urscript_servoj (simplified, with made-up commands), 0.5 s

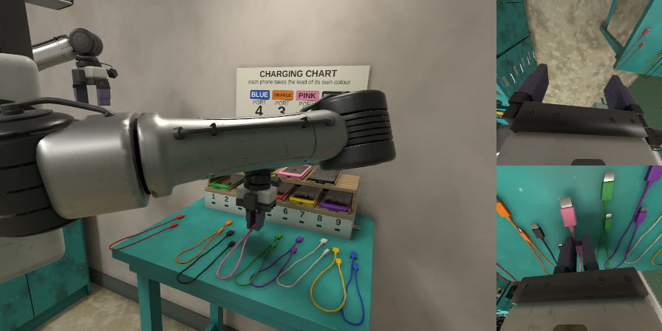R joints 99 41 -114 105 92 -71 53, 509 -201 58, -1 0 -100, 17 -99 0, 13. L joints 127 68 -97 112 114 -110 57, 400 366 358, 0 1 -100, 16 -99 -1, 94. Torso joints 249. Base. Camera -54 -552 383, 80 54 -24, 56 -82 3
right: servoj([1.7192, 0.7158, -1.9929, 1.8328, 1.6038, -1.2312, 0.9205])
right: rq_move(219)
left: servoj([2.2240, 1.1846, -1.6910, 1.9607, 1.9936, -1.9249, 0.9957])
left: rq_move(0)
set_torso([0.249])
set_base([0.000, 0.000, 0.0000])

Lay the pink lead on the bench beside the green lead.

right: servoj([1.6532, 0.6680, -2.0292, 1.7548, 1.5583, -1.1575, 0.9167])
right: rq_move(223)
left: servoj([2.2250, 1.1840, -1.6904, 1.9591, 1.9946, -1.9258, 0.9953])
